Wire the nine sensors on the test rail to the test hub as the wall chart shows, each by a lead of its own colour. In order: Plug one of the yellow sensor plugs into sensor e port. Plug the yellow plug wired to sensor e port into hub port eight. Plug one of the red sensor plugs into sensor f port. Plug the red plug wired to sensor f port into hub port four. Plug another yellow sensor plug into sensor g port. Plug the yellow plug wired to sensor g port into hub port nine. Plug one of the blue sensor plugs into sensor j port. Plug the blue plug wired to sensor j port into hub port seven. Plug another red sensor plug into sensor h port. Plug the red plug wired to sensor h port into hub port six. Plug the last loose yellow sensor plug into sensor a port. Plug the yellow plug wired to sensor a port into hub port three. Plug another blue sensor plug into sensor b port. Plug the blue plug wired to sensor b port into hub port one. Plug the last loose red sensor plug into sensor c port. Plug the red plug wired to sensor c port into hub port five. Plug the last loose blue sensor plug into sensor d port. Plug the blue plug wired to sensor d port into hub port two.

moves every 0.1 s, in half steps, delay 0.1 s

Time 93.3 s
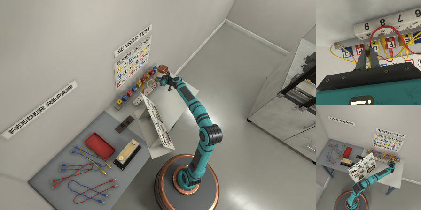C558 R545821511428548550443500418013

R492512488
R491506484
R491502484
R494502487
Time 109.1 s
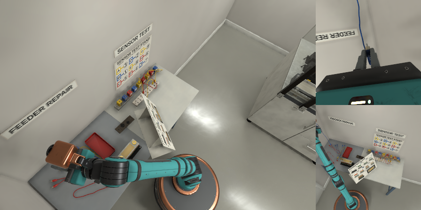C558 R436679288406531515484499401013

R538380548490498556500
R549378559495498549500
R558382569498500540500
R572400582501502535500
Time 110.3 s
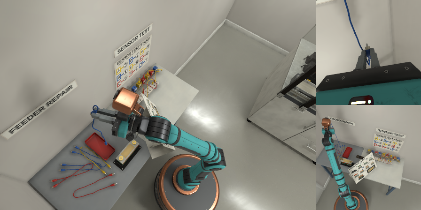C558 R468648325402497520480493402013

R653500662504528507500
R652500666505530509500
R652500666505532509500
R652498666505536511500
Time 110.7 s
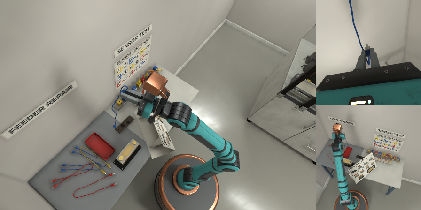C558 R493648352406493533468495405013

R652498666507538511500
R652498666507542511500
R653500668508544512500
R654500670509548512500
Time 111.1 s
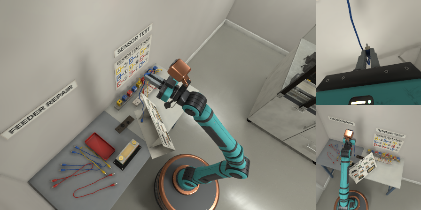C558 R515648376413487548452496412013

R654500670509550512500
R654502670509552510500
R654506670508552508500
R657516669508552506500
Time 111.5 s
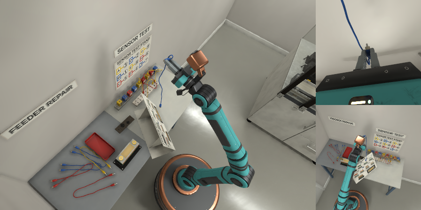C558 R538648401428479566433496426013

R660530670505552503500
R659552668500552500500
R661578666495550497500
R657608661490548492500
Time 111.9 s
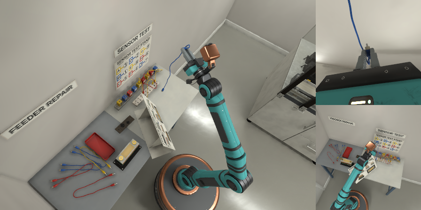C558 R558651423444476579419496442013

R656632655483546490500
R649652646478542489500
R640666636474538488500
R631676624472534489500
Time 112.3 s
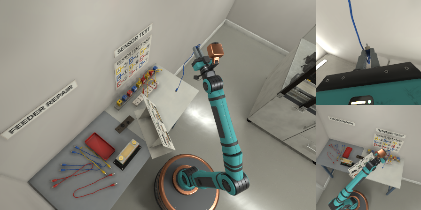C558 R583669450466483593406497465013

R619680613471530491500
R608682599471526491500
R594678589471522493500
R579672578471518493500
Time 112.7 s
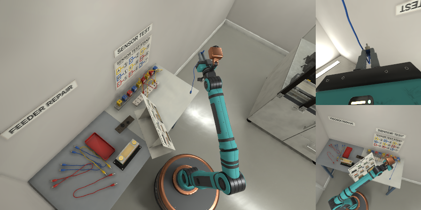C558 R601696467481498598402498481013

R563664572472514495500
R538654573474510497500
R510642576476504496500
R471626584479498497500
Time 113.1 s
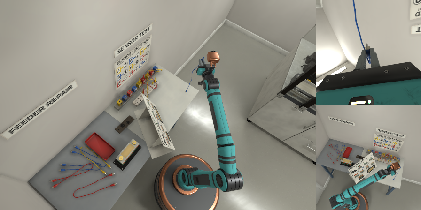C558 R612721479489512599401498489013

R437610596481492497500
R404596605482488496500
R383584610487484497500
R369572612489482497500
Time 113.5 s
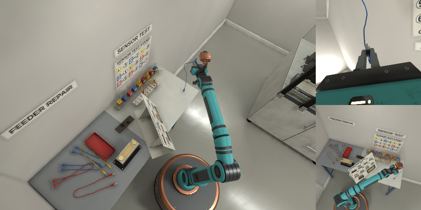C558 R605739493487523597401499487013

R362568610491482498500
R360568610491484498500
R359572608491484498500
R361576606491486498500
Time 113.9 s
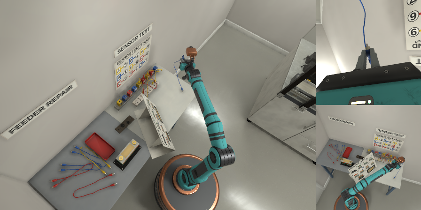C558 R586751511480529594402499479013

R367582604493486498500
R371590597493488498500
R382596592491488498500
R393604581491490496500
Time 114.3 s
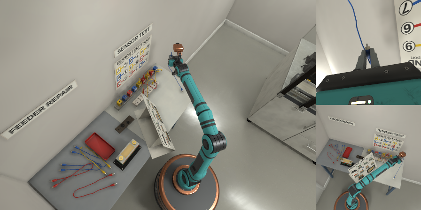C558 R565763527474533590404500472013

R409606568489492497500
R425612553489494497500
R443614540488494495500
R460612527486496495500
